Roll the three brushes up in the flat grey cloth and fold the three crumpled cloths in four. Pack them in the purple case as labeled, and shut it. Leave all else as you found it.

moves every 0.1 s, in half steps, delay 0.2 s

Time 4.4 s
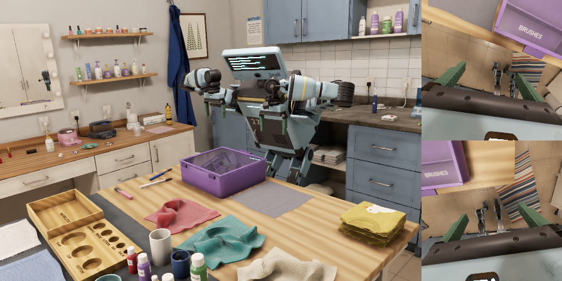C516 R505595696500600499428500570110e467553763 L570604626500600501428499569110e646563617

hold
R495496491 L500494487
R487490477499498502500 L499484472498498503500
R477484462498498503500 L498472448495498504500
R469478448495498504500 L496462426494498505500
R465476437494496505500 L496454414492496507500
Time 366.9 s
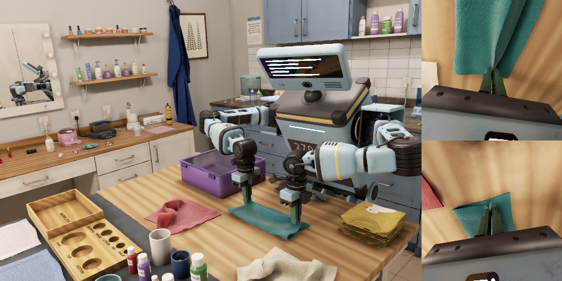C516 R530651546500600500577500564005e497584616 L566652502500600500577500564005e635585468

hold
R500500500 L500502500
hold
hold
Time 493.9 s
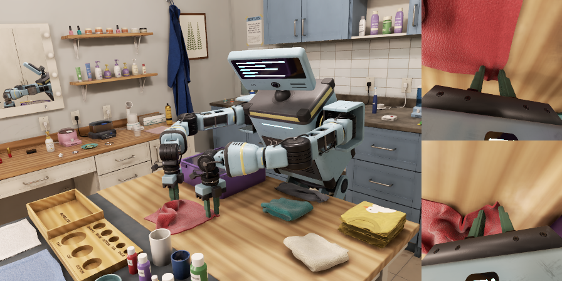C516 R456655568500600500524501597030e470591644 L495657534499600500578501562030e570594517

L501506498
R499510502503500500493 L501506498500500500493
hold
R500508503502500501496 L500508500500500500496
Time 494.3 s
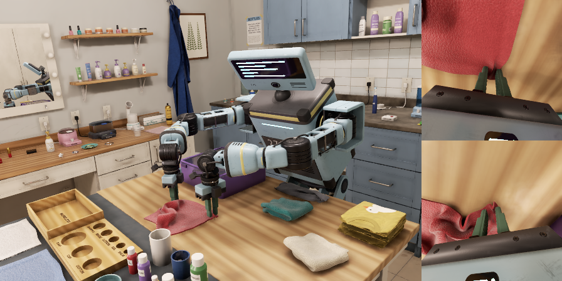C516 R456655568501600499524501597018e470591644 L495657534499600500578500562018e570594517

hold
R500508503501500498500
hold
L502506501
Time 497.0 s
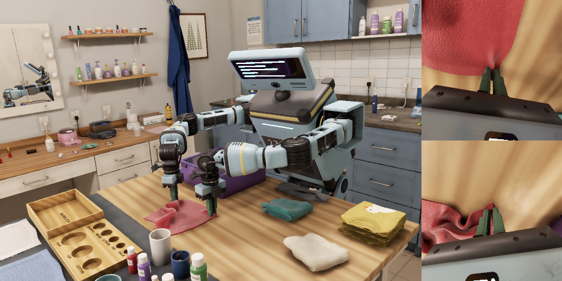C516 R456655568500600500524500597008e470591644 L495657534500600499578501562007e570594517

hold
hold
hold
L500506500
R499510502
hold
hold
R500508503 L500508500
hold
hold
R499510502
hold
hold
R499508502
hold
hold
hold
L500506500
hold
hold
L500508500
hold
R499510502
hold
hold
R499508502
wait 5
L500506500
hold
hold
R499510502500500500497 L500506500500500500497
hold
hold
hold
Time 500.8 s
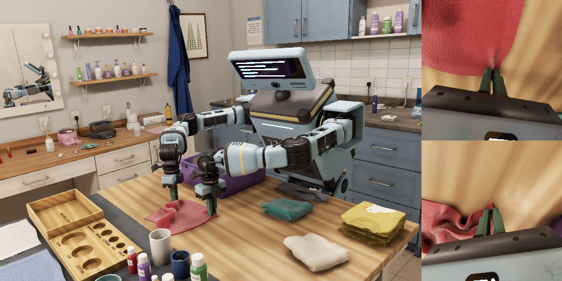C516 R456655568500600499524500597007e470591644 L495657534499600499578501562005e570594517

L502506501501500498497
R500508503503500500497
hold
hold
R502498504501508498500 L503496500
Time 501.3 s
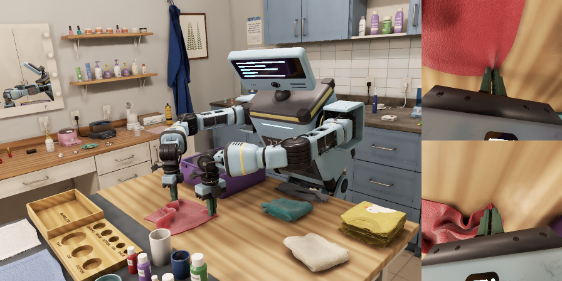C516 R456655568500600499524500597004e470591644 L495657534500600500578501562005e570594517

R504488508501516498500 L503484500
R507470513502524501500 L504468501
R509454515502532501500 L507454501
R512446514500532500500 L507446501500498500500
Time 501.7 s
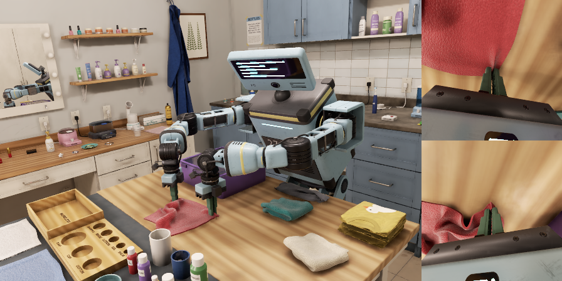C516 R456654569501600500529500596004e469591645 L495656534500600500578500562004e571593517

R513444513500530500500 L507444501
R513442513500528500500 L507444501
R514442511500526500500 L507440501
R513440513500524500500 L507442501500498500500e504462498
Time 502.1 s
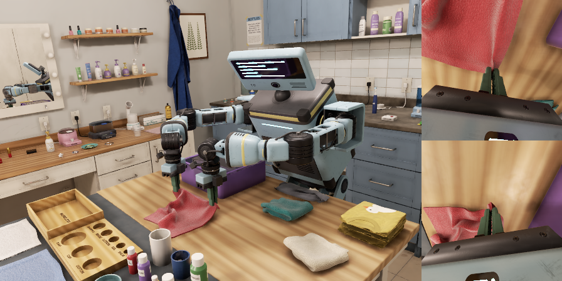C516 R459642572500600500552500585004e468584650 L497643534500600500578500563004e572587515

R513440513500524500500 L506440499
R514440511501526498500 L507440501
R513442510503526500500 L507444501
R511454509502520501500 L506454499
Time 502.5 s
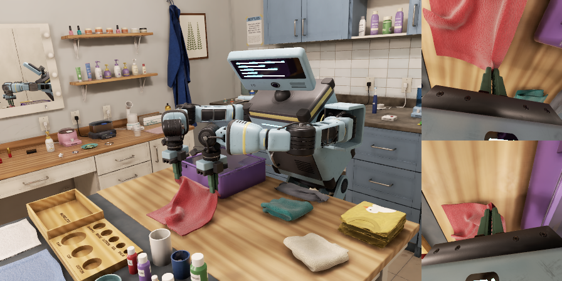C516 R462629575500600500567500574004e468578652 L498630534500600500577500564004e573579515

R508468506500514500500 L503466500500498500500
R504482505 L502482501
hold
R500500500500502500500
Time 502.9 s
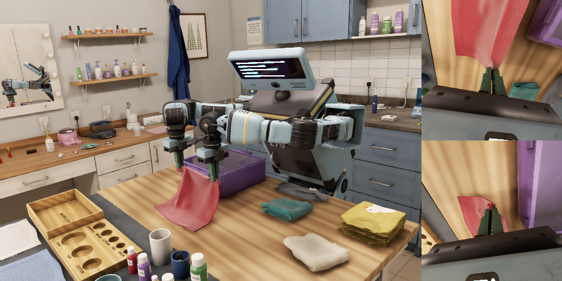C516 R464620576500600500576500565004e468574653 L499621534500600500577500564004e574576515

hold
hold
hold
hold
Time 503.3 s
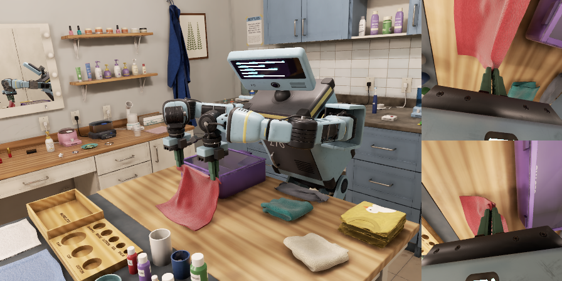C516 R464620577500600500577500564004e468574653 L499621534500600500577500564004e574576515

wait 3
L501498498
R503488500 L504486498
R506472499 L508472499
R511452499e507472498 L514454498
R516440499e509464495 L517442498
R517436501 L520436497
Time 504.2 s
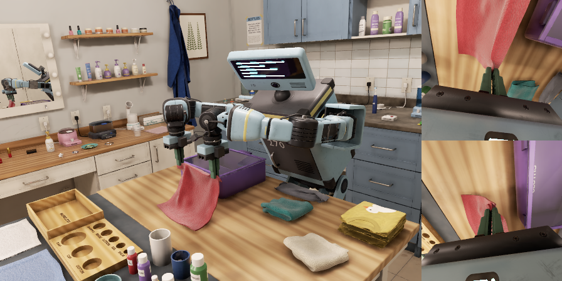C516 R465617577500600500577500564004e469573653 L500618534500600500577500564004e574575515

R518436499500500500500 L521436496e513462500
R521440496 L523440493e521464496
R525442491 L527444491e524460496
R530448488e516466482 L534448486e531456493
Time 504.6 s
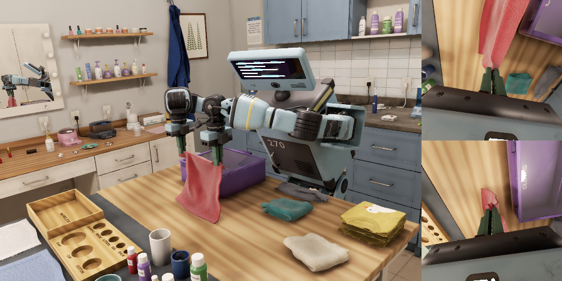C516 R468604577500600500577500564004e471566652 L504605534500600500577500564004e577568514

R535452484e522456484 L539452482e539454489
R540458481e523458480 L544458479e544460486
R546462477500500500500 L548464474e546470483
R548470474 L550470471
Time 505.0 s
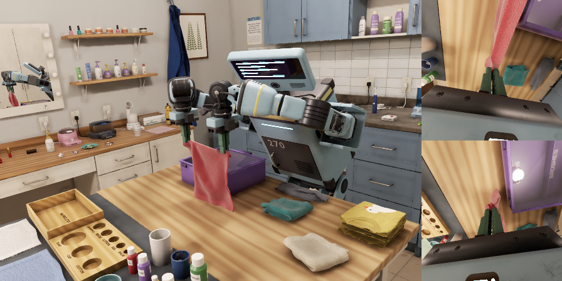C516 R474592574500600500577500564004e474558649 L511593531500600500577500564004e584559513

R550476471 L552476469
R552482469 L553482468
R554488469 L556488467
R556494467 L556494467
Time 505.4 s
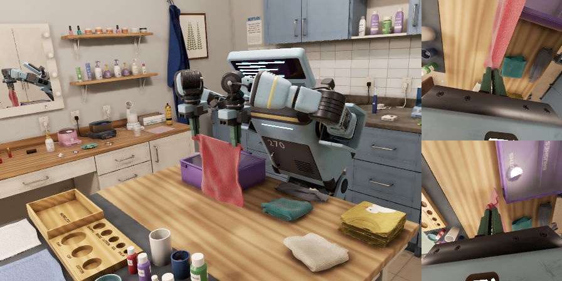C516 R485585568500600500576500564004e479553642 L521586525499600500577500564004e594555508

R557498466 L557500466e554504476
R557500466 L558502464e557502478
R557502466 L558502464
R557502466 L558502464
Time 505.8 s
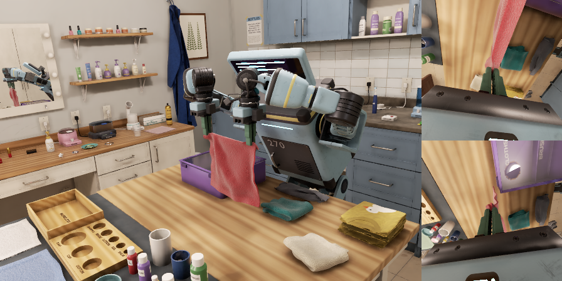C516 R497584561500600500576500564004e484551634 L533585518500600500577500564004e605556502

R556502467 L554500466
R545500474 L545500471
R532500482 L533500480
R516500489 L517500491
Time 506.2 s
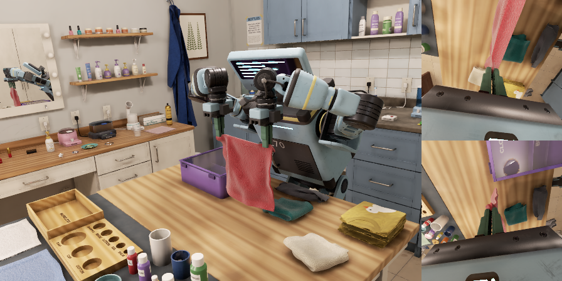C516 R509584554500600500576500564004e490550626 L546585510499600501577500564004e617558498

L504500498498500499500
L500500500
hold
hold
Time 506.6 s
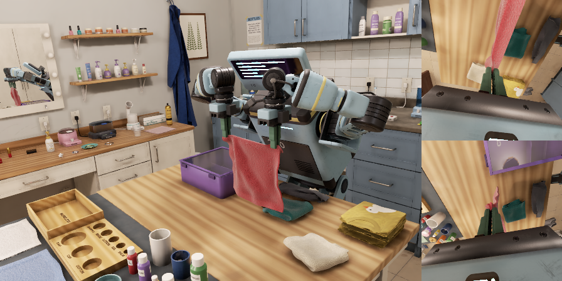C516 R514584551500600500576500564004e493549623 L550585507500600500577500564004e621559497

hold
hold
hold
hold
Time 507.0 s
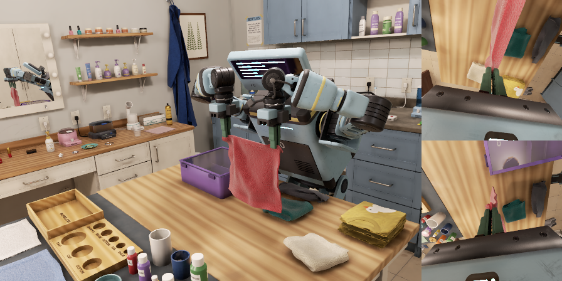C516 R514584551500600500576500564004e492549623 L550585507500600500577500564004e621559497

hold
hold
hold
hold
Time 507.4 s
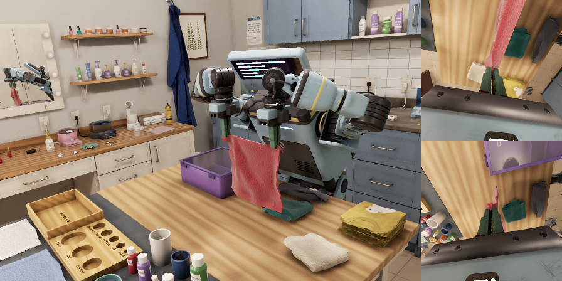C516 R514584551500600500576500564004e492549623 L550585507500600500577500564004e621559497

hold
hold
hold
hold
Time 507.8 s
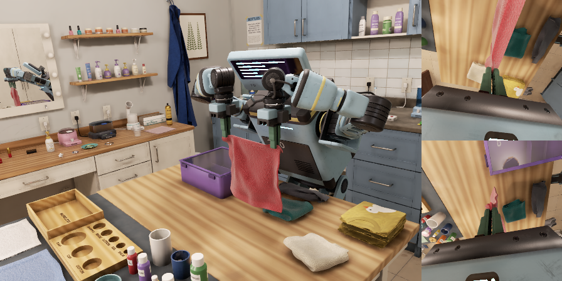C516 R514584551500600500576500564004e492549623 L550585507500600500577500564004e621559497

hold
hold
hold
hold
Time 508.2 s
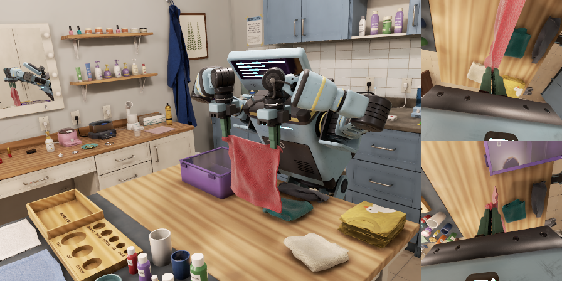C516 R514584551500600500576500564004e492549623 L550585507500600500577500564004e621559497

hold
hold
hold
hold
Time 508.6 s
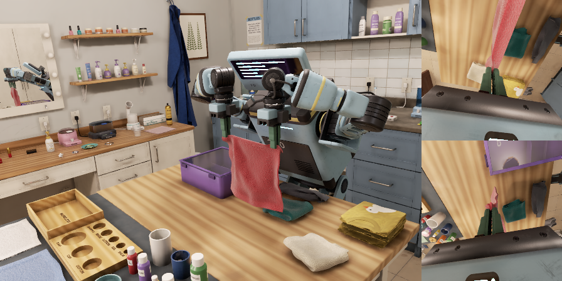C516 R514584551500600500576500564004e492549623 L550585507500600500577500564004e621559497

hold
hold
hold
hold
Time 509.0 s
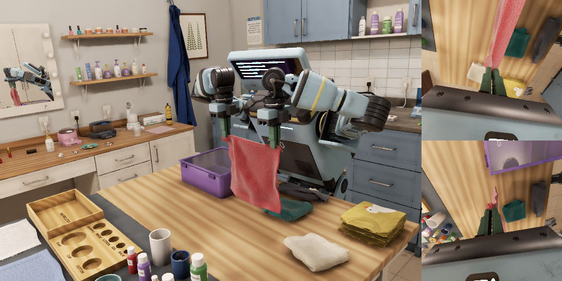C516 R514584551500600500576500564004e492549623 L550585507500600500577500564004e621559497

hold
hold
hold
hold
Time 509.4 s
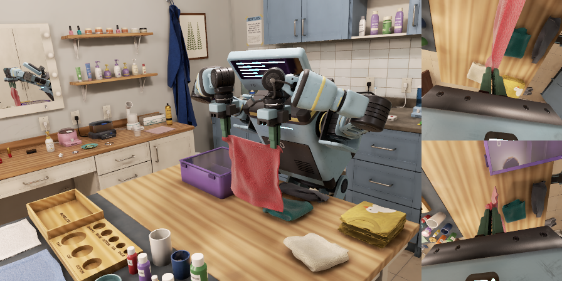C516 R514584551500600500576500564004e492549623 L550585507500600500577500564004e621559497

hold
hold
hold
hold
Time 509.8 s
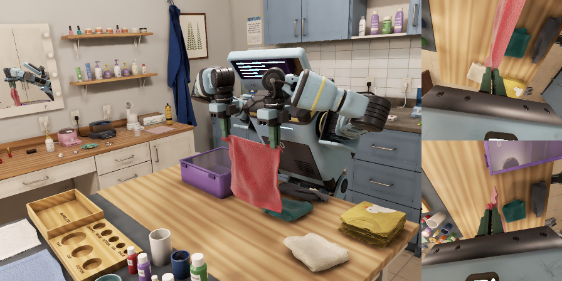C516 R514584551500600500576500564004e492549623 L550585507500600500577500564004e621559497

hold
R495510496 L495510496
R491522493 L491522493
R481534488 L483536487
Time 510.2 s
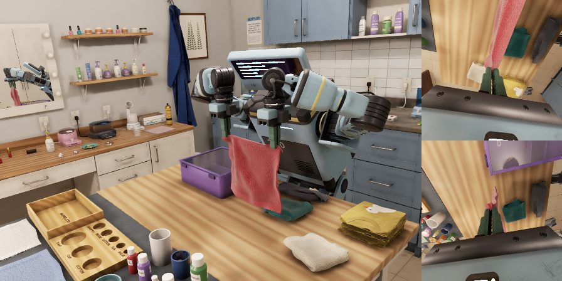C516 R514584551500600500576500564004e492549623 L550585507500600500577500564004e621559497

R475542483500500503500e495514494 L476544482e491514498
R472544478 L474544478
R473542476 L473542476
R471542475 L471542475499500502500
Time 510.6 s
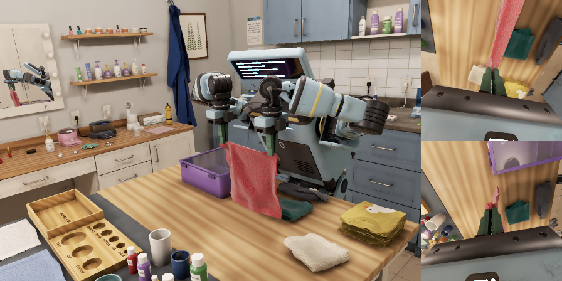C516 R510591549500600500576500564004e491552622 L547592505500600500577500564004e620562496

R470542474498500503500 L470542474498500503500
R468542473495500504500 L468540473496500505500
R468540473494500505500 L468540473495500506500
R468540476495502506500 L467540474494500508500
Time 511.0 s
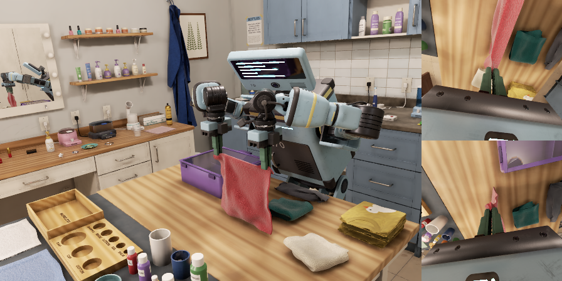C516 R504600543499600500576501565004e491558619 L541601500499600500576501564004e616566496

R470540474495502506500 L468540473494500505500e487512500
R468540473495500506500 L468540473494500505500e489508501
R468540473495500506500 L468538473495500506500e487516500
R468540473494500508500 L468540473495500506500e487518500
